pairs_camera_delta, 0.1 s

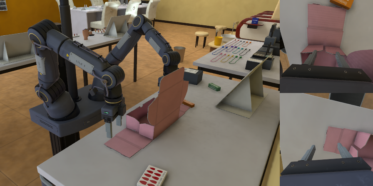R -101 141 923, -2 89 46, 34 -42 84, 76. L 148 40 1218, -2 93 38, 81 24 -54, 63. Base. Camera 1409, 3 -91 -42

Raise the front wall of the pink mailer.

R: position x=-14 y=+47 z=-27 rotation rx=-2.0 ry=+9.4 rz=+4.6 | L: position x=-2 y=+8 z=+6 rotation rx=+0.2 ry=-0.1 rz=+0.3 grip=+1 | base forward=+0 left=+0 turn_left=+0.0
